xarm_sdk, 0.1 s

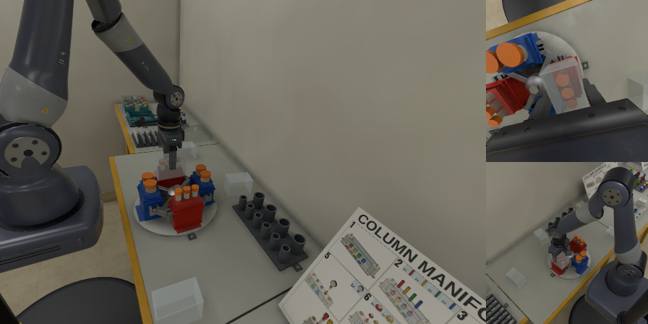R 387 106 932, 0 0 -100, 0 100 0, 59. Base. Camera 195 -583 1363, 50 70 -50, 85 -50 15
arm.set_servo_cartesian([386.6, 105.7, 932.2, 180.0, -0.1, -180.0])
arm.set_gripper_position(457)
base.move(0.0, 0.0, 0.0)

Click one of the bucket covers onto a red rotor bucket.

arm.set_servo_cartesian([385.5, 105.2, 918.3, 179.9, -0.4, -179.9])
arm.set_gripper_position(387)
base.move(0.1, 0.1, 0.0)
